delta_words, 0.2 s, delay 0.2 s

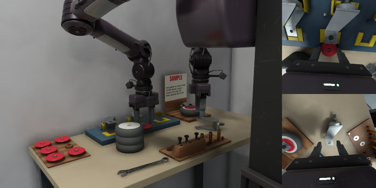R 233 290 1035, 0 100 0, 6 0 -100, 51. L 5 319 986, 0 100 0, 82 0 58, 55. Base. Camera 1202, -1 20 98, 100 3 0

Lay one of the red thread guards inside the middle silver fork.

R left 2 down 14 tipaway 0 L left 18 down 4 away 26 tipaway 0 close 4 B500500500
